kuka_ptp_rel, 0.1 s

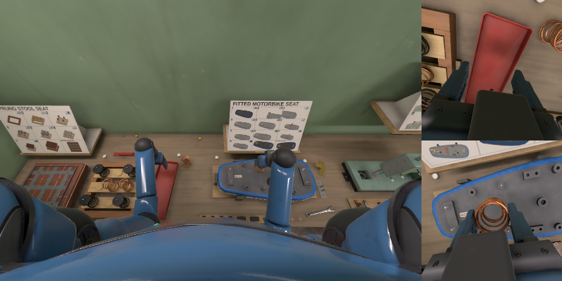R joints 9 -12 130 3 -98 -8, 411 -255 242, 34 0 -94, 0 -100 0, 55. L joints 12 2 99 -1 -101 -12, 436 293 136, -1 1 -100, 0 -100 -1, 76. Torso joints 816. Base. Head 0 58. Camera 99 0 947, 53 0 -85, 0 -100 0

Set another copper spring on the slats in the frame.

R: GRIP(45.4)
L: PTP_REL {A1 -3.42, A2 1.28, A3 -1.80, A4 0.01, A5 0.52, A6 3.43}
